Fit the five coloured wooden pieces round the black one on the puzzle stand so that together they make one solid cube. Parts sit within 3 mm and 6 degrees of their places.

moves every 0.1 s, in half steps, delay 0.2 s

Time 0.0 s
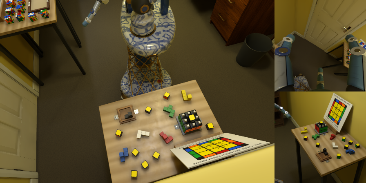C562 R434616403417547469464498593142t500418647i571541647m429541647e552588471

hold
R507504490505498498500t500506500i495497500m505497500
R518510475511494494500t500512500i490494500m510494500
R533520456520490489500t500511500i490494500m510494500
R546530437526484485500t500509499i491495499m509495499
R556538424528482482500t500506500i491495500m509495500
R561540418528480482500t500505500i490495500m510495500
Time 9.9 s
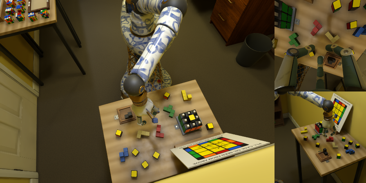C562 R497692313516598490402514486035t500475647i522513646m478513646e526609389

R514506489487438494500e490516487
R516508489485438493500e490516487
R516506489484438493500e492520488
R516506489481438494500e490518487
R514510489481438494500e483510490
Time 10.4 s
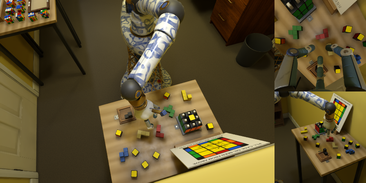C562 R501693310527596490426514435035t500475647i522513646m478512646e524613386

R514510489478440495500e486514487
R516512489478440495500e492522488
R516512489476440494500e490520489
R514514489475440493500
R514518489475442493500
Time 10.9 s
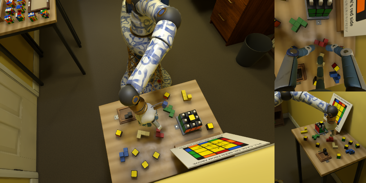C562 R506696308538592490472501404035t500475647i522513646m478512646e521618383

R516522489474444495500e492526488
R515526491474450495500e496532485
R511530494480462495500
R509530495488478497500
R503518497494490499500
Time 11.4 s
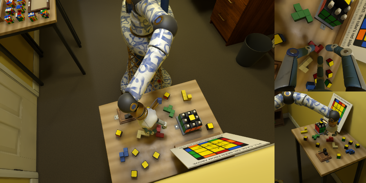C562 R510701305547588491520479404035t500475647i522513646m478512646e518623379

hold
hold
hold
R503510499501502498500
R503520497
R506526496
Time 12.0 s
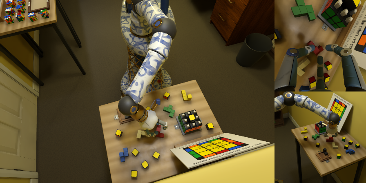C562 R511704304549587491527475407035t500475647i522513646m478512646e518626378

R507524499
R504522500
R503516499
hold
R502502501
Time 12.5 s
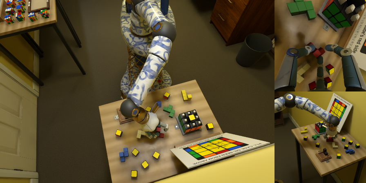C562 R512710304549586491526475407035t500475647i522513646m478512646e518630377

Rt500503500i498499500m502499500
Rt500505500i496498500m504498500
Rt500505500
Rt500505500i496498500m504498500
Rt500505500i496498500m504498500
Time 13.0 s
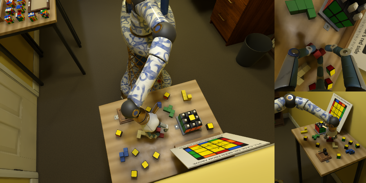C562 R512711304549586491526475407029t500478647i520511646m480511646e518630377

Ri496498500m504498500
Rt500502499i498499499m502498499
Rt500504498i496498498m505496497
hold
Rt500505498i496498498m506495497
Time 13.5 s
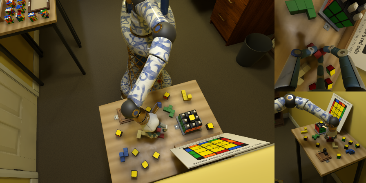C562 R512711304549586491526475407021t500482647i515509646m484510647e518630377

Rm505495498
Rt500505498
Rm504495498
R500498500
R500492500
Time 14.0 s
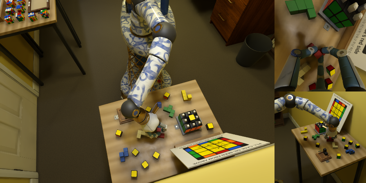C562 R512711304549586491526475407016t500483646i511507644m485510646e518630377

R500484500
R500474500
R500468500
R500470500
R499474502m504494497
